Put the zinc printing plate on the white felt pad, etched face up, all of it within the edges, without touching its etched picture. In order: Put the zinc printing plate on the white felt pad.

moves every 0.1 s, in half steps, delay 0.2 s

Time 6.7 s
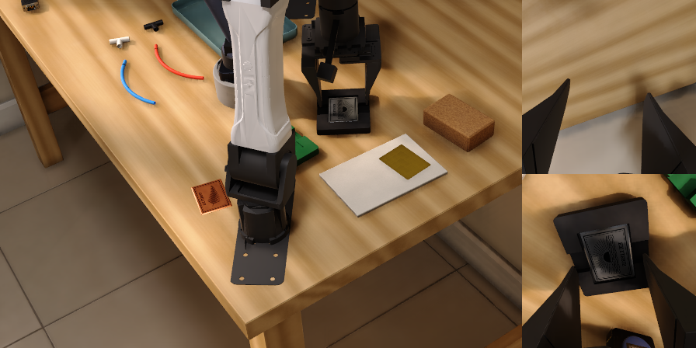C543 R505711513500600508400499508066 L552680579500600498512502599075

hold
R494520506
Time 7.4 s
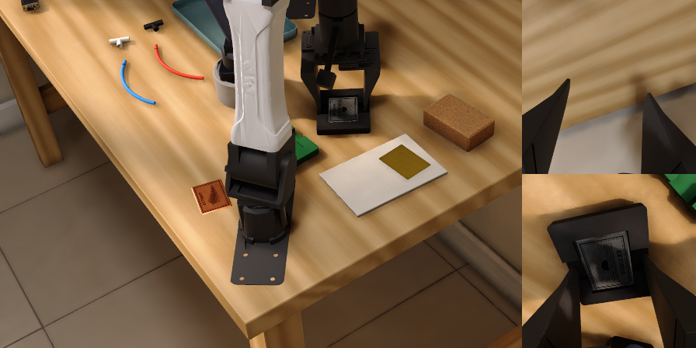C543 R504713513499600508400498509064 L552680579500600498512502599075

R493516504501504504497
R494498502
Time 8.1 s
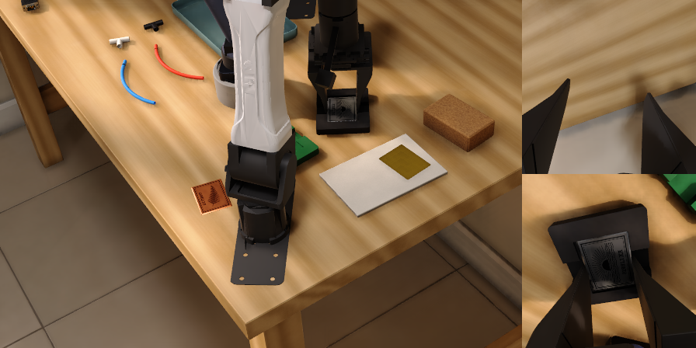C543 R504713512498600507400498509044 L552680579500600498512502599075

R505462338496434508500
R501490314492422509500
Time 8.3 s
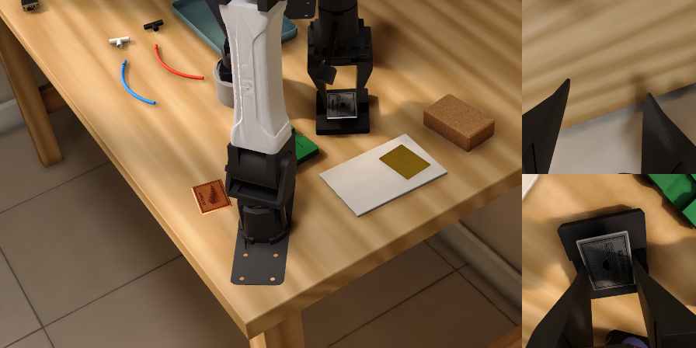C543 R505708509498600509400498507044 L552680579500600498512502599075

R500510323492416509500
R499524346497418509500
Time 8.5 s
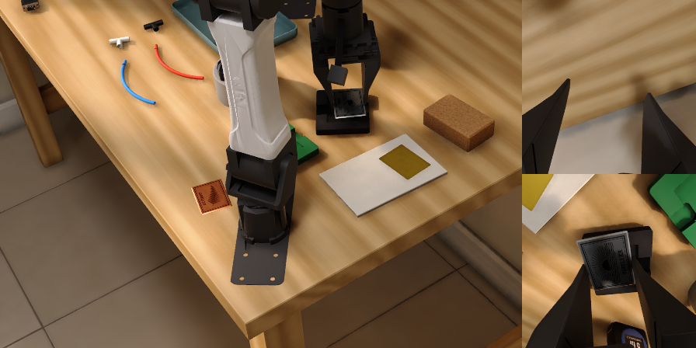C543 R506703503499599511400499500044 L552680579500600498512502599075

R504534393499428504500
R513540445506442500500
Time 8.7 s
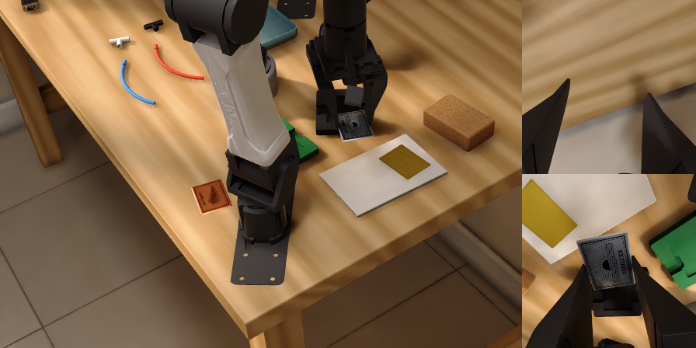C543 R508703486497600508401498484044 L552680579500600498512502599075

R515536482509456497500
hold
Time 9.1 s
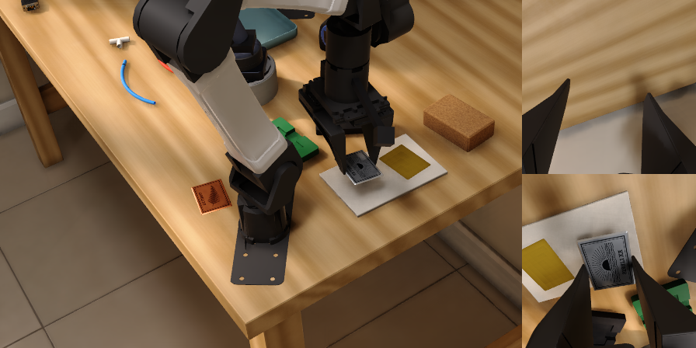C543 R508708471493600504409496460044 L552680579500600498512502599075

R509504514
R509508509506492492500
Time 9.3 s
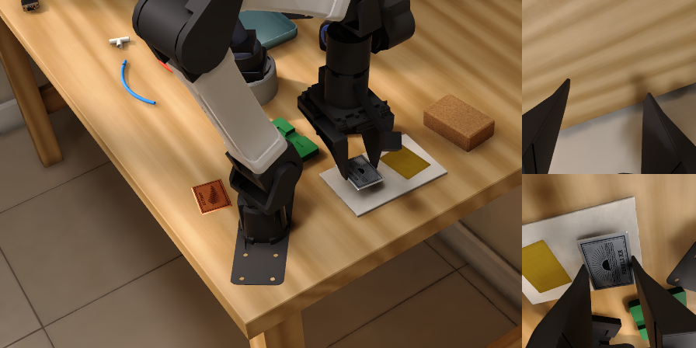C543 R509709472494600505411497455044 L552680579500600498512502599075

R508512506503492489500
R508522506503496484500
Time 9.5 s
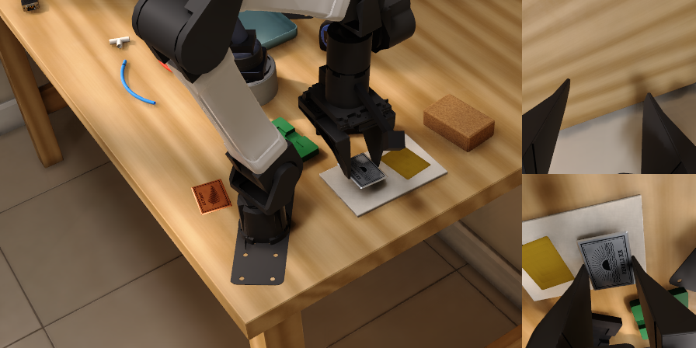C543 R510709472495600506412498453044 L552680579500600498512502599075

R508528506503502484500
R510530505
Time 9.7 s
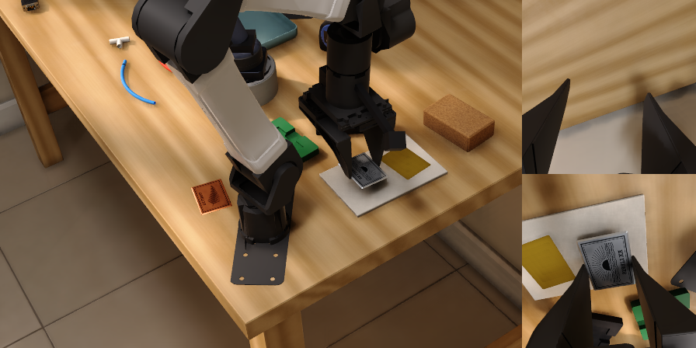C543 R510709472495600506412499453044 L552680579500600498512502599075

R511526503501506489500
R513518502
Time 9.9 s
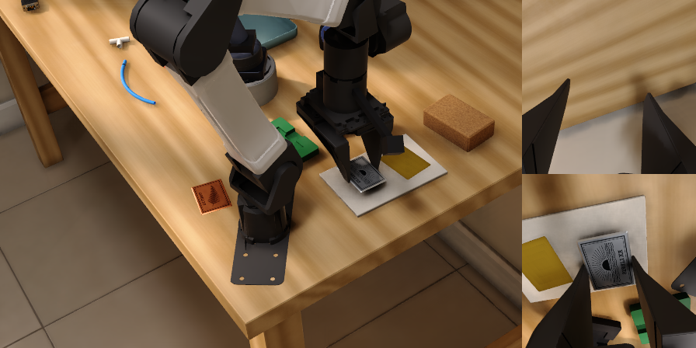C543 R509711472497600506413500451044 L552680579500600498512502599075

R511512503
hold
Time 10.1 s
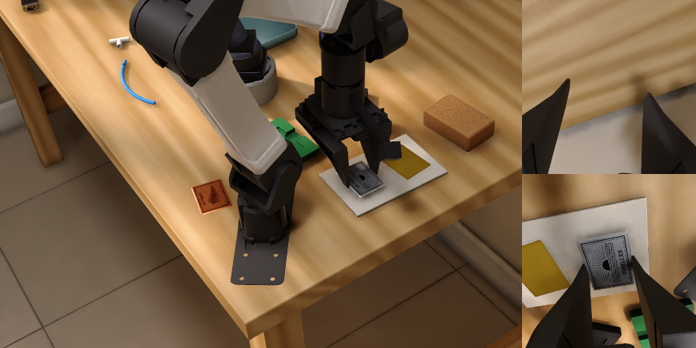C543 R509713472498600507412501452044 L552680579500600498512502599075

hold
R506510500498502494506
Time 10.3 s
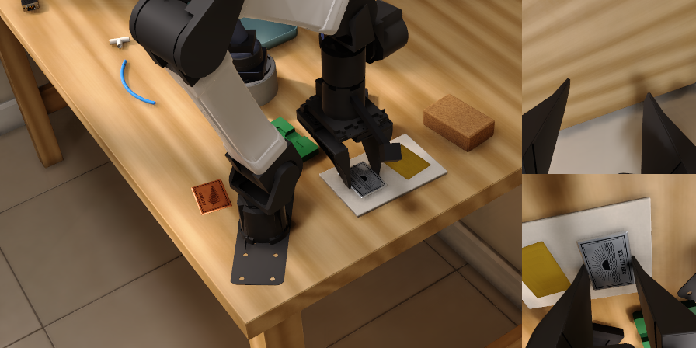C543 R510713473499600507412503452044 L552680579500600498512502599075

hold
hold
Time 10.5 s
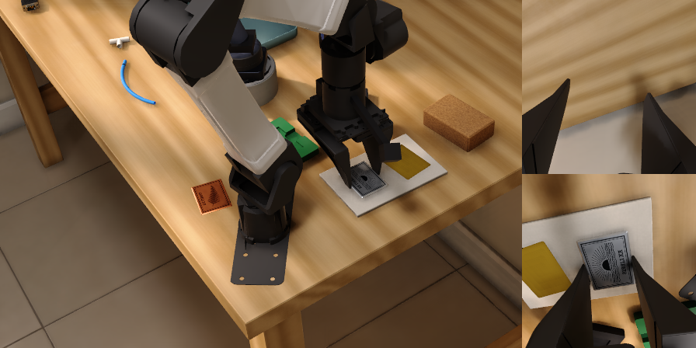C543 R510714473499600507412503453044 L552680579500600498512502599075

hold
R506506500
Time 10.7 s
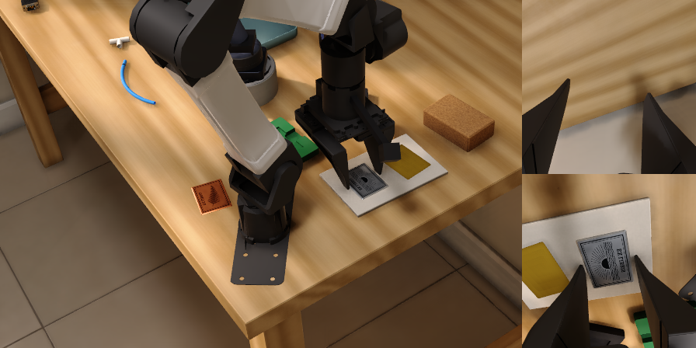C543 R510714473499600507412503453050 L552680579500600498512502599075

R506490498
R505470496499502496500
R503448497
R503426495
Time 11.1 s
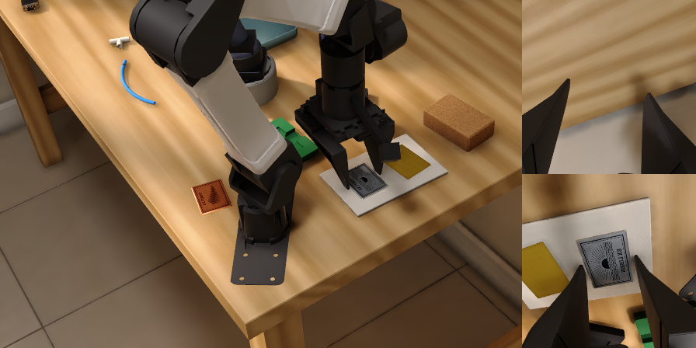C543 R510714473500600507412503453050 L552680579500600498512502599075

R503404497
R497394491497502499525
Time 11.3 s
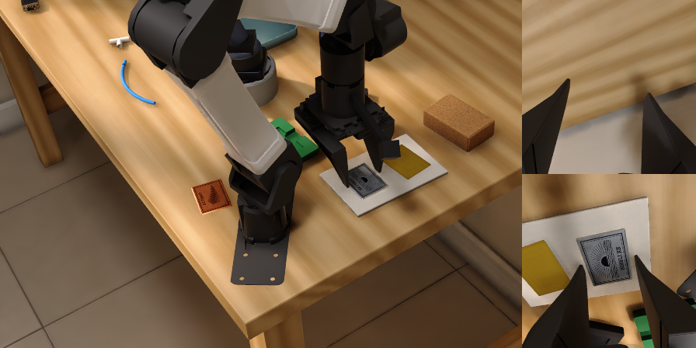C543 R510711473500600507412503453050 L552680579500600498512502599075

R491398484
R484408478
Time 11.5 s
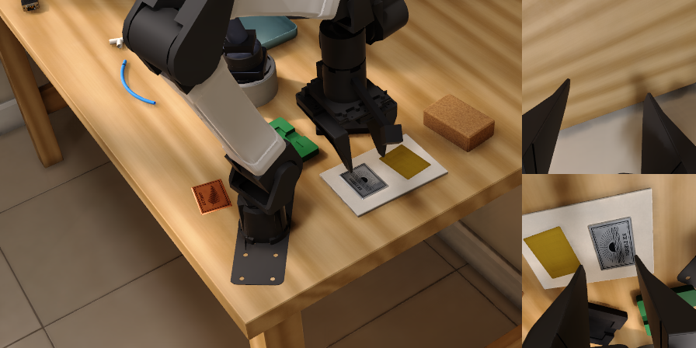C543 R512705474502600509412506453050 L552680579500600498512502599075

R482428477
R480448477
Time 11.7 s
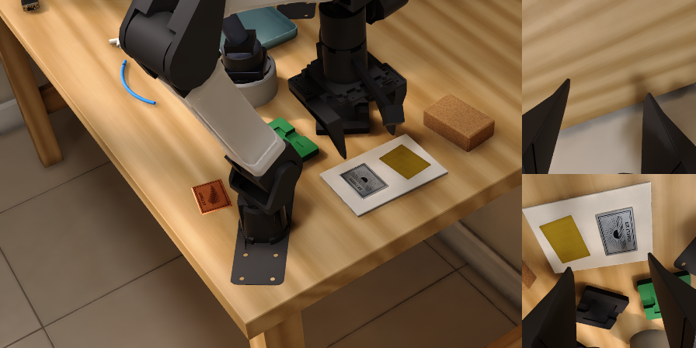C543 R512699475503599510412507453075 L552680579500600498512502599075

R483464480
hold
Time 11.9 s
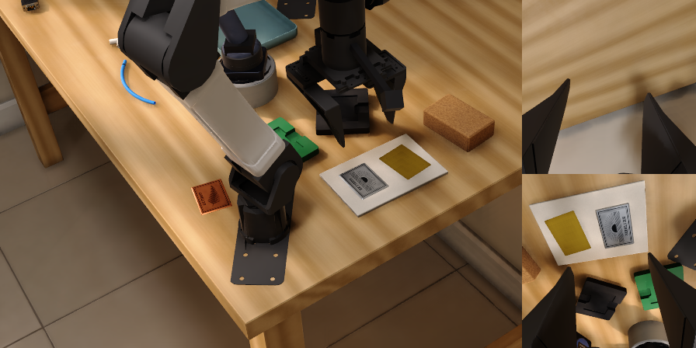C543 R512693474502600509412506453075 L552680579500600498512502599075

hold
hold
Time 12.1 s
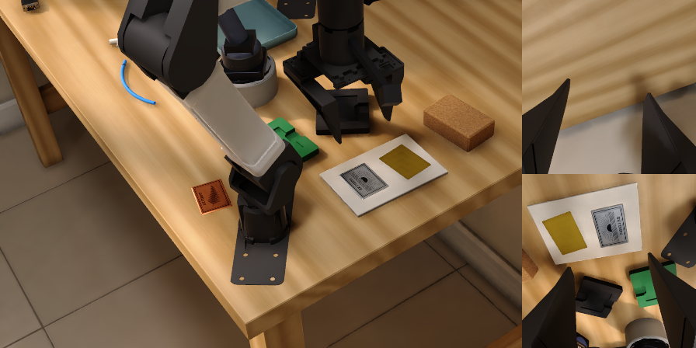C543 R511691473500600508412504453075 L552680579500600498512502599075

hold
hold
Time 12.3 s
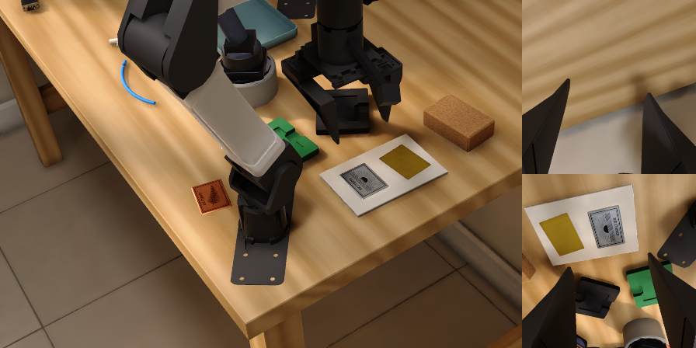C543 R510691473499600507412503453075 L552680579500600498512502599075

hold
hold
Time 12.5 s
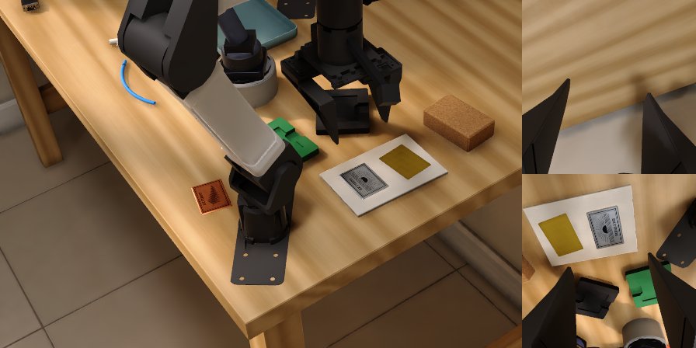C543 R510691472499600507412502453075 L552680579500600498512502599075

hold
hold
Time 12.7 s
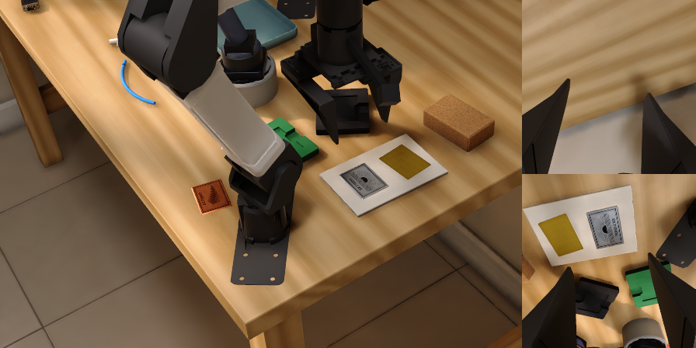C543 R510691472499600507412502453075 L552680579500600498512502599075

hold
hold
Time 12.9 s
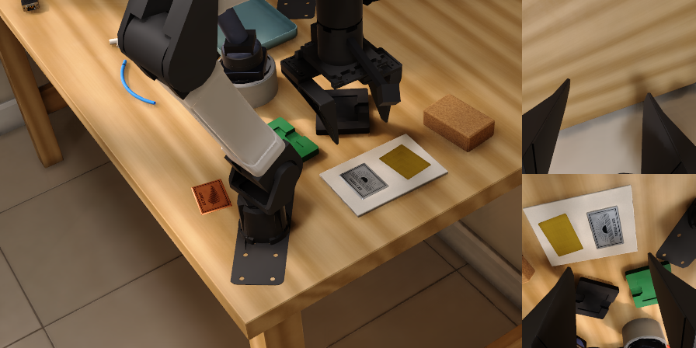C543 R510691472499600507412502453075 L552680579500600498512502599075

hold
hold
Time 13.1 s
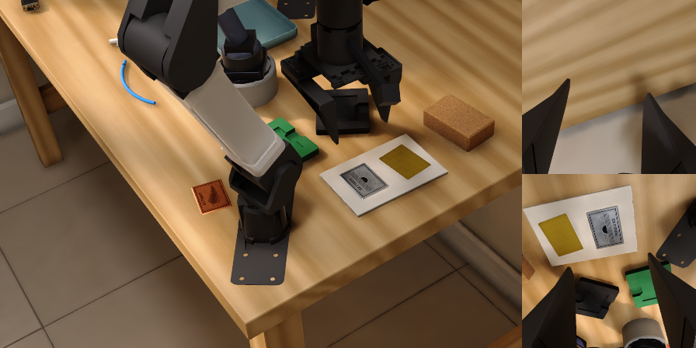C543 R510691472499600507412502453075 L552680579500600498512502599075

done
